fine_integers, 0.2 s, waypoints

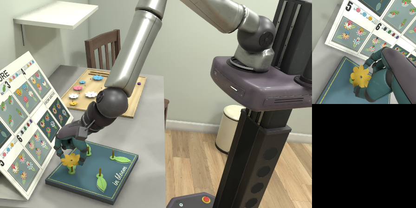R 643 81 894, 0 -1 -100, 82 -57 0, 27, tips 15 18 124, 16 75 125, 6 45 63, -10 43 56, -22 42 51. Base. Camera 660 720 1429, -33 -82 -48, -94 31 11
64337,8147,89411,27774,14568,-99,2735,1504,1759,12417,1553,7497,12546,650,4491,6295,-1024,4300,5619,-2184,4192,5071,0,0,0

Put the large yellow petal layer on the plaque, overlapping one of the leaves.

64259,8108,88828,27887,14319,-257,1224,1615,2761,12338,1646,6559,12415,650,4493,6286,-1037,4326,5612,-2129,4150,5100,-5,-14,1
